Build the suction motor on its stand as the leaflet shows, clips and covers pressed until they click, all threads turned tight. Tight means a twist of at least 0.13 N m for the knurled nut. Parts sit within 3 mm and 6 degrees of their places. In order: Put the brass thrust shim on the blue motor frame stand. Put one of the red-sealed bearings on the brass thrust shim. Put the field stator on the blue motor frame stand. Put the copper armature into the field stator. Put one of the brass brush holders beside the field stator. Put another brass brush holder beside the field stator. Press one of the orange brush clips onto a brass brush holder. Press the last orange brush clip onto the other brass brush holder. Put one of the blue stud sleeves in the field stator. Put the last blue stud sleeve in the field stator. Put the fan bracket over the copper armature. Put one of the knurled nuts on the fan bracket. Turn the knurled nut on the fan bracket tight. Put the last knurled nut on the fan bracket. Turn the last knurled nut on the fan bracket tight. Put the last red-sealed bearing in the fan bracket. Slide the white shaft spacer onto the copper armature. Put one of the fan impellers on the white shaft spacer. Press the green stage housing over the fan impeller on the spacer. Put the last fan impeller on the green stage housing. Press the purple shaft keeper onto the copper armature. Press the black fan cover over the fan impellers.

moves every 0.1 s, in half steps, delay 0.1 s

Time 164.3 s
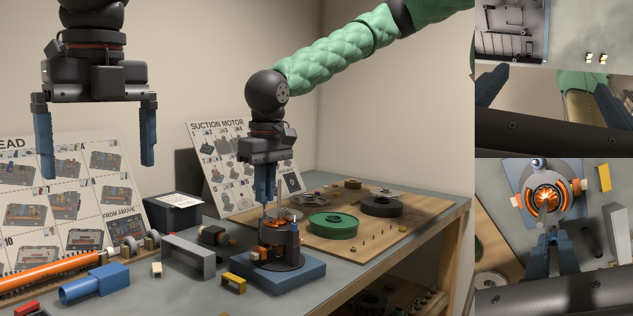C511 R514562453500600500422500438012e607458524 L459529373500600500579500562110e435443252

R502514499
R504522499e488512493
R504528499
R502526499
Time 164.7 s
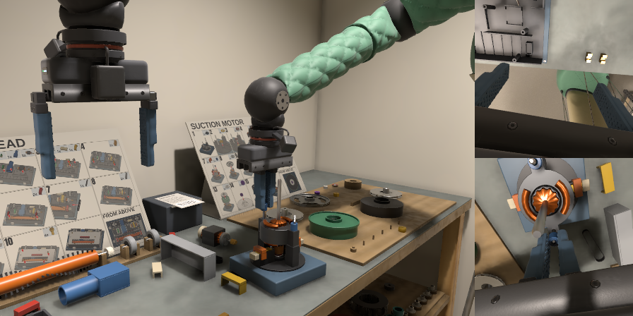C511 R514566453500600500422500438012e606460524 L459529373500600500579500562110e435443252

R502518499
hold
R504500499
hold
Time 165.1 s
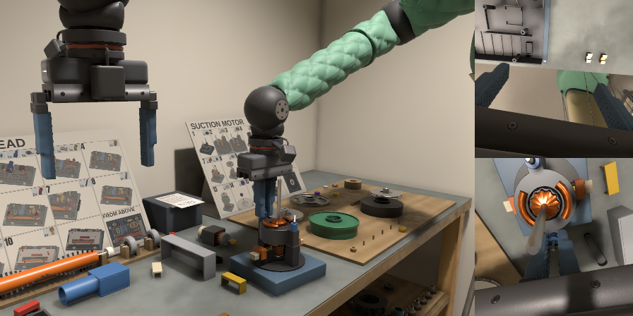C511 R514569453500600500422500438012e606462523 L459529373500600500579500562110e435443253

hold
R502498499
hold
R502498499498500501510
R502498499498500501509
R502498499500500500500
